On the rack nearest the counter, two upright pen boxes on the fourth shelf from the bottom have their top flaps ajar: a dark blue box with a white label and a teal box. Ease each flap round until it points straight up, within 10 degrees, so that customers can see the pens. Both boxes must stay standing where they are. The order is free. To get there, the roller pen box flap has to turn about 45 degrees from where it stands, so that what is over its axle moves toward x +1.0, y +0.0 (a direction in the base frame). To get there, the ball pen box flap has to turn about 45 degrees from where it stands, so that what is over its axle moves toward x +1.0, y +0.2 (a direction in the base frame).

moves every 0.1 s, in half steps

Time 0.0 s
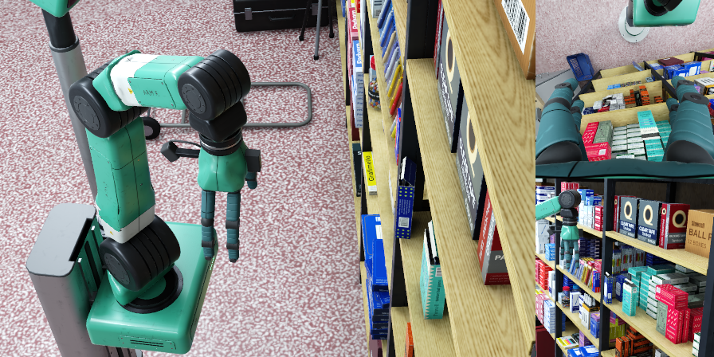C544 R472743475500600500517500599126t518426647i518574647m482574647r482426647e424719519

hold
R504504499502502499500
R510510499503506497500
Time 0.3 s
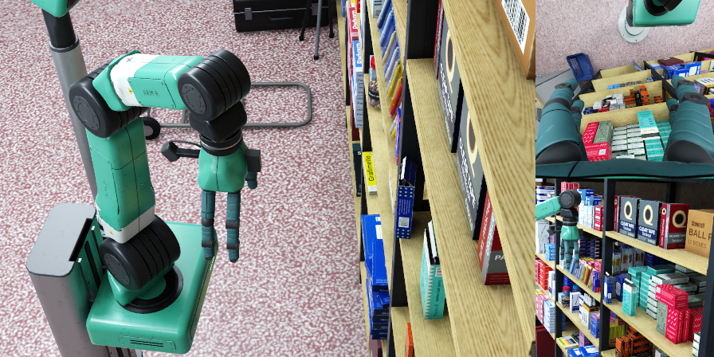C544 R472743475500600500517500599126t518426647i518574647m482574647r482426647e424719519

R520522499503512495500
R533536499506518492500
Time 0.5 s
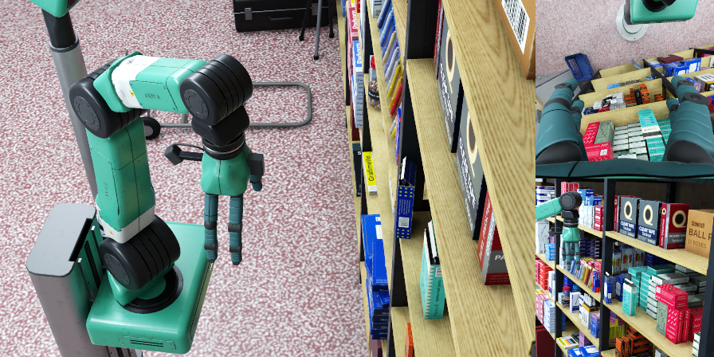C544 R474745475502600502521498598126t518426647i518574647m482574647r482426647e425719519

R544548500510524487500
R551556499513528484500
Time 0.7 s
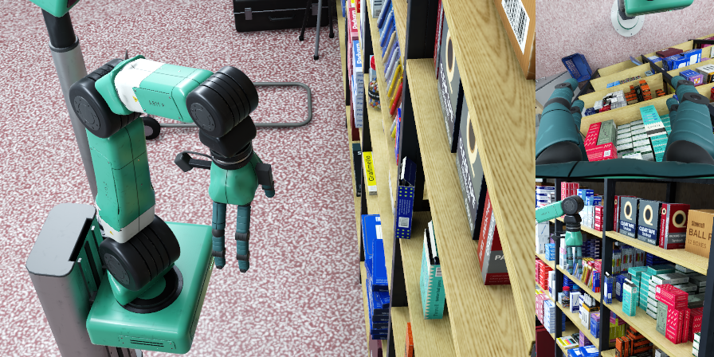C544 R478750475506600504528494596126t518426647i518574647m482574647r482426647e425719519

R554558499513532484500
R554556502513532484500
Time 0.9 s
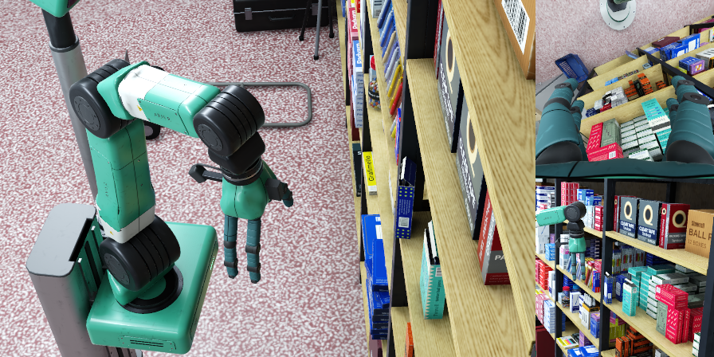C544 R484756475512599508538488592126t518426647i518574647m482574647r482426647e425719519

R554556505513532484500
R549552506514532483500
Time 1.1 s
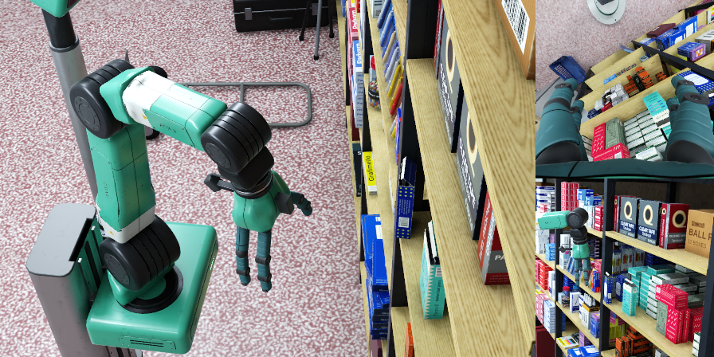C544 R490761476518598511547482587126t518426647i518574647m482574647r482426647e425719519

R548552507514532483500
R546548508512532483500
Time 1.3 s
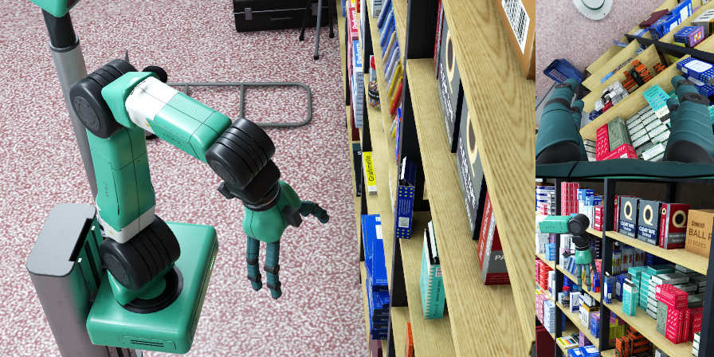C544 R495766477525596513555475580126t518426647i518574647m482574647r482426647e425719519

R546546511512532483500
R543544514512532483500
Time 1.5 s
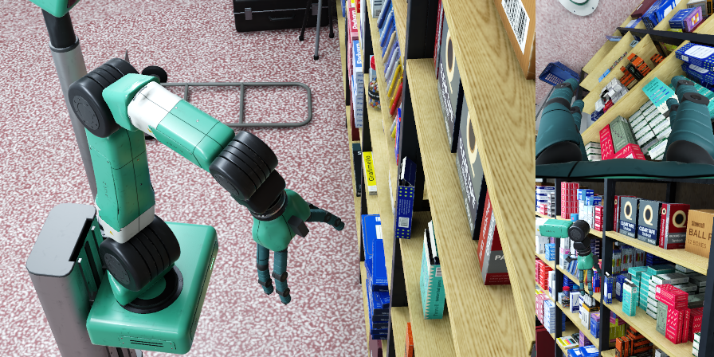C544 R500771478532594514562468572126t518426647i518574647m482574647r482426647e424719520

R541542512514532483500
R541540515514532483500
